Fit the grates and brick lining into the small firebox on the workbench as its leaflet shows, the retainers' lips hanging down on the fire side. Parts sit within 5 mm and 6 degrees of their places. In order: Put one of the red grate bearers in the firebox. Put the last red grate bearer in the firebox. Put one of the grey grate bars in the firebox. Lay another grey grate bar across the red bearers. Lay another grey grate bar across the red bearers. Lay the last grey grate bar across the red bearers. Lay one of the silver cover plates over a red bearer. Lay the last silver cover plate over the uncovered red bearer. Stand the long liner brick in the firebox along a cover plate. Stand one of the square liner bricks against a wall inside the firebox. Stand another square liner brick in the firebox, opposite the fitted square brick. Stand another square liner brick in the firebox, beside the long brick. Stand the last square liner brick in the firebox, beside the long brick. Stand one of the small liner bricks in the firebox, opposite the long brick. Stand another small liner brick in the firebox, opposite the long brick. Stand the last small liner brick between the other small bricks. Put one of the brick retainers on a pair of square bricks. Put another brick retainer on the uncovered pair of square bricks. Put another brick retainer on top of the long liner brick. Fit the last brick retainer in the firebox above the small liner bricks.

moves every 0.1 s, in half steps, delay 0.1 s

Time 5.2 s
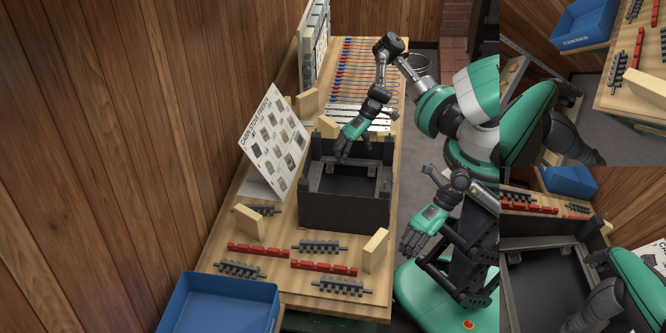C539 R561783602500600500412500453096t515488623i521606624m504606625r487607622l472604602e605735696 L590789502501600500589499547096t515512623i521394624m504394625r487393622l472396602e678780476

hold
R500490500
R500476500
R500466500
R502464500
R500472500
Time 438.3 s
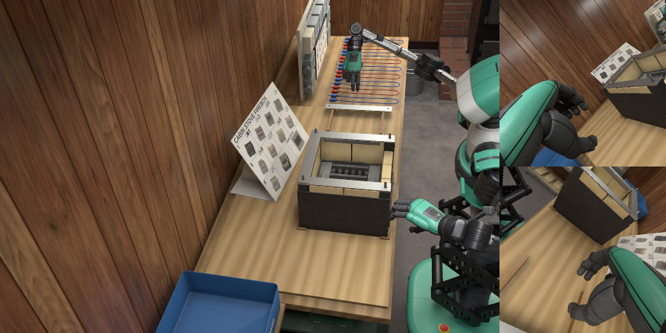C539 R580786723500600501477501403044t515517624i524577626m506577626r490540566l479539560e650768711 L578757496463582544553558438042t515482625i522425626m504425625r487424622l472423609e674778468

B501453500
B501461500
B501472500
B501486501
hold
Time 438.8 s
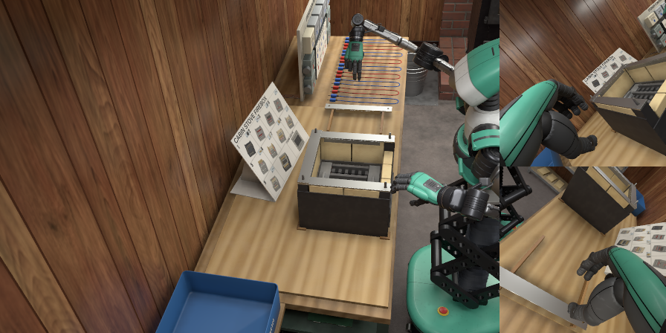C539 R585787744500600500476500403044t515517624i524577626m506576626r490540566l479539560e655768732 L583756518462582543553557438042t515482625i522425626m504425625r487424622l472423609e679778489

hold
hold
hold
hold
hold
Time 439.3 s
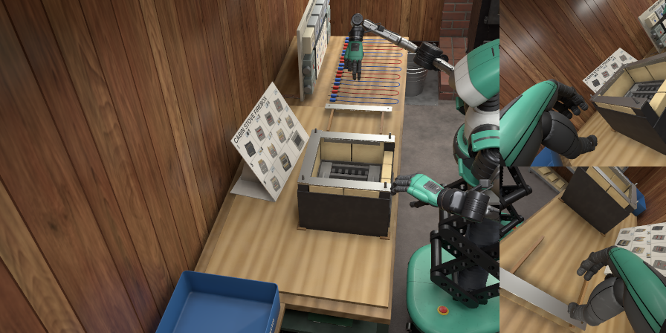C539 R585786743500600500477500403044t515517624i524577626m506577626r490540566l479539560e655768733 L583756517463582544553558438042t515482625i522425626m504425625r487424622l472423609e679778490

hold
hold
hold
hold
R503514503t500501500i500499500m500499500
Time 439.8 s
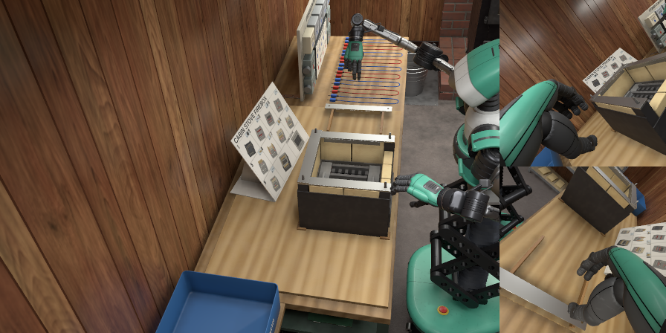C539 R585786743500600500477500403044t515517624i524577626m506577626r490540566l479539560e655768733 L583756517463582544553558438042t515482625i522425626m504425625r487424622l472423609e679778490

R505530503
R504552501
R502566501
R501562502
R500546500
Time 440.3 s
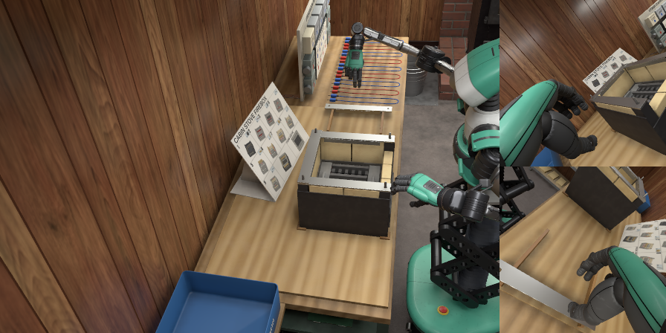C539 R585798744501600500477500403043t515518624i524576626m506576626r490540566l479539560e658773735 L583756517463582544553558438042t515482625i522425626m504425625r487424622l472423609e679778490

R500524500
hold
hold
R504528509
R509560518
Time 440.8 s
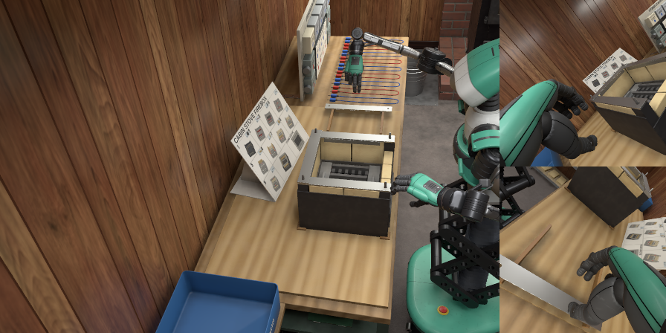C539 R585803744500600500477500403043t515518624i524576626m506576626r490540566l479539560e659775735 L583756517463582544553558438042t515482625i522425626m504425625r487424622l472423609e679778490

R509584520
R506586515499500502500
R504570507e511514503
R502548501e507508502
R500530500
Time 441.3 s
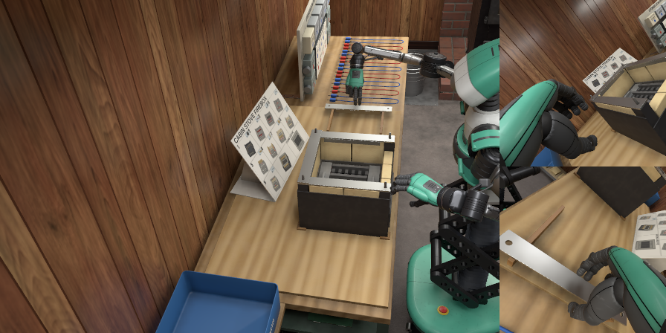C539 R587823748500600499477499403043t515518624i524576626m506576626r490540566l479539560e662781736 L583756517463582544553558438042t515482625i522425626m504425625r487424622l472423609e679778490

R499524498
R500514500
R501506502502500499500
hold
hold
R500500500
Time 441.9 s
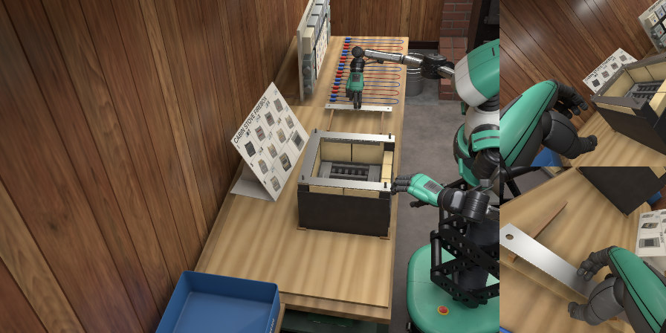C539 R587826747499600499476499403042t515518624i524575625m506575625r490540566l479539560e662782735 L583756517462582544553558438042t515482625i522425626m504425625r487424622l472423609e679778490

R499496496
R496494486
R496496476
R496504478
R497512488
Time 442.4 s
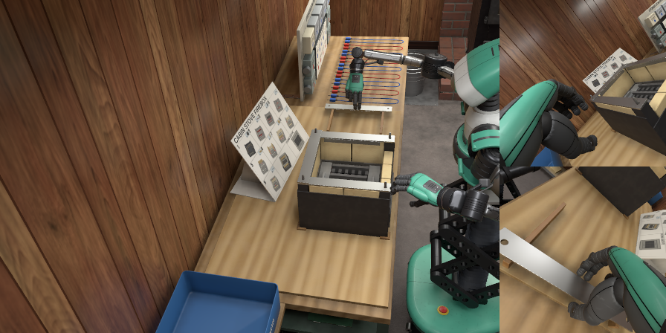C539 R586826744500600500477500403043t515518624i524576626m506575626r490540566l479539560e663782736 L583756517463582544553558438042t515482625i522425626m504425625r487424622l472423609e679778490

R499516496
R500514500
R500508500
hold
hold
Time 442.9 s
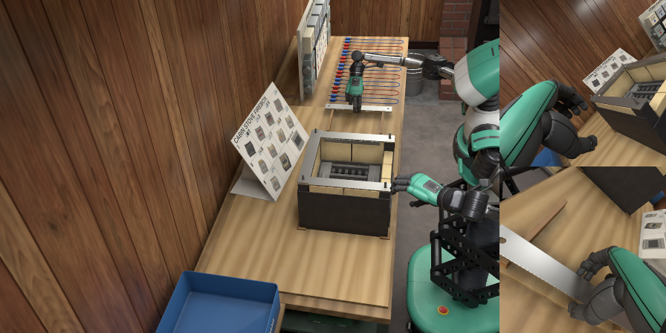C539 R586829743500600500476500403043t515518624i524576626m506575626r490540566l479539560e664783736 L583756517463582544553558438042t515482625i522425626m504425625r487424622l472423609e679778490

R500500500
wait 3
R500500500
hold
hold
Rt500505500i500495500m500494500
hold
Rt500505500i500494500m500494500
R501500502t500501500i500499500m500500499
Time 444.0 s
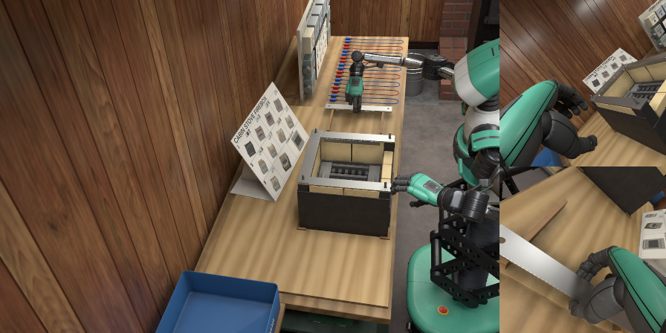C539 R586829743500600500477500403036t515521625i524572626m506572626r490540566l479539560e664783736 L583756517463582544553558438042t515482625i522425626m504425625r487424622l472423609e679778490

Rt501510498i500495499m500494498r500500499l500500499
Rt502521494i499490497m500489496r500500497l500500497
Rt503528491i498485496m499484495l501500497
Ri498485496r500500497
Ri498484496r500500497l501501497
hold
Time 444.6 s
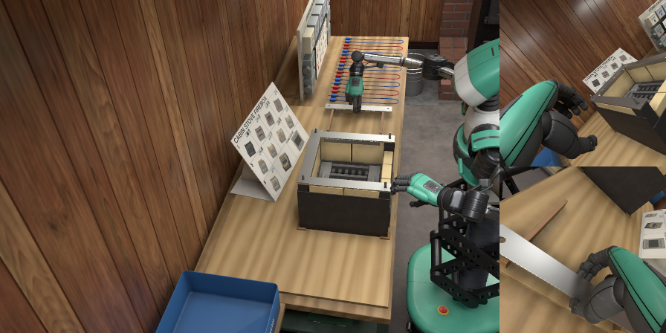C539 R586829743500600500477500403032t515524624i523571625m506571625r490540563l479539557e664783736 L583756517463582544553558438042t515482625i522425626m504425625r487424622l472423609e679778490

Rr500500497l500500498
Rt502527491r500500497l500500498
R500496500
R500492500r500501498l500501498
R500486500
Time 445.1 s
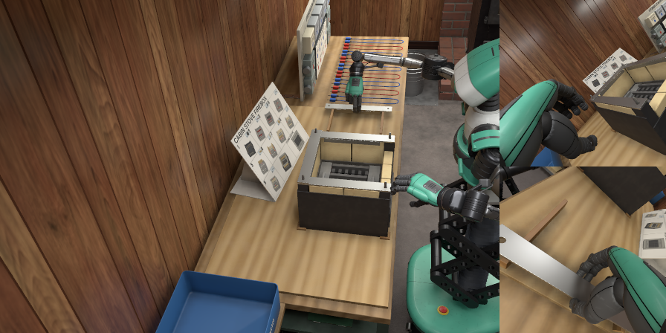C539 R586829743500600500477500403032t515524624i523571625m506571625r490540558l479540553e664783736 L583756517463582544553558438042t515482625i522425626m504425625r487424622l472423609e679778490

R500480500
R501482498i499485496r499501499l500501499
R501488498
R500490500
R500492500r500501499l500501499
